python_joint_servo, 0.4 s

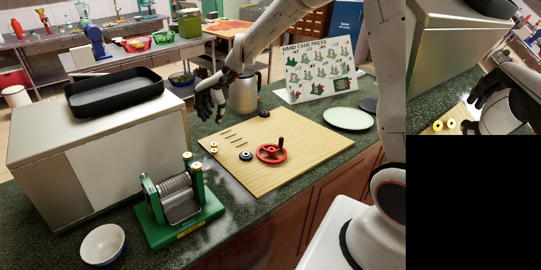R joints 25 22 104 33 32 -72, 665 -186 157, -1 0 -100, 99 12 -1, 35, tips 21 38 177, 30 95 178, 5 95 178, -18 96 173, -39 98 155. Torso joints 507. Base. Camera 124 412 626, 58 -59 -56, -75 -66 -9
arm.servo_j([0.434, 0.389, 1.809, 0.568, 0.567, -1.256])
arm.gripper.move(0.035)
arm.move_thumb(0.021, 0.038, 0.177)
arm.move_index(0.030, 0.095, 0.178)
arm.move_middle(0.005, 0.095, 0.178)
arm.move_ring(-0.018, 0.096, 0.173)
arm.move_little(-0.039, 0.098, 0.155)
torso.move(0.507)
base.move(0.000, 0.000, 0.000)

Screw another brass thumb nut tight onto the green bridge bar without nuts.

arm.servo_j([0.447, 0.540, 1.841, 0.947, 0.450, -1.621])
arm.move_thumb(0.021, 0.038, 0.176)
arm.move_index(0.030, 0.094, 0.178)
arm.move_middle(0.006, 0.095, 0.178)
arm.move_little(-0.039, 0.099, 0.155)
base.move(0.000, 0.000, 0.001)
